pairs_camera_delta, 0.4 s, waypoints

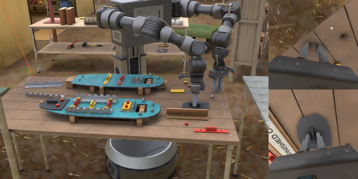R 318 68 1550, 3 91 40, 26 -40 88, 22. L 483 -9 1729, 3 91 41, -85 24 -47, 32. Base. Camera 734, -3 -91 -41

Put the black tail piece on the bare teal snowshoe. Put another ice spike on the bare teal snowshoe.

R: position x=+0 y=+8 z=+3 rotation rx=+0.0 ry=+0.1 rz=-0.1 | L: position x=+1 y=+8 z=+3 rotation rx=-0.2 ry=+0.0 rz=+0.0 | base forward=+0 left=+0 turn_left=+0.0
